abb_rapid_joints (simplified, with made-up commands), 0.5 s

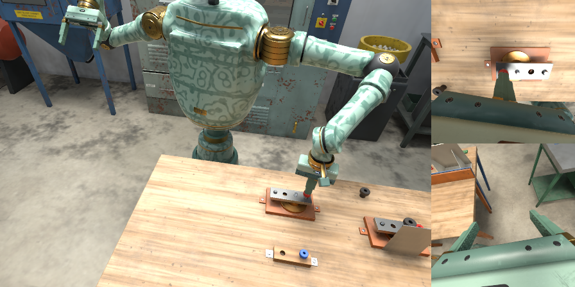R joints -1 64 59 143 -129 124 -26, 319 -374 408, 71 19 -68, 33 -94 8, 110. L joints 89 97 -111 117 -125 79 5, 287 481 92, 0 1 -100, 8 -100 -1, 0. Torso joints 408. Base. Camera 912 454 750, -68 -34 -65, -46 89 2
T_ROB_R: MoveAbsJ [-0.5,64.4,58.7,143.3,-129.2,123.5,-26.1], v10, fine, tool0;
T_ROB_R: g_MoveTo 110.0;
T_ROB_L: MoveAbsJ [88.8,96.5,-110.8,116.9,-124.8,79.3,4.9], v10, fine, tool0;
T_ROB_L: g_MoveTo 0.0;
Set_torso [408.2];
Set_base [0.0,0.0,0.0];

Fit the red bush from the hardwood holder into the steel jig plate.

T_ROB_R: MoveAbsJ [-0.1,65.0,57.9,143.3,-129.1,123.1,-25.3], v10, fine, tool0;
T_ROB_L: MoveAbsJ [86.8,94.3,-113.3,114.4,-123.9,73.9,7.3], v40, fine, tool0;
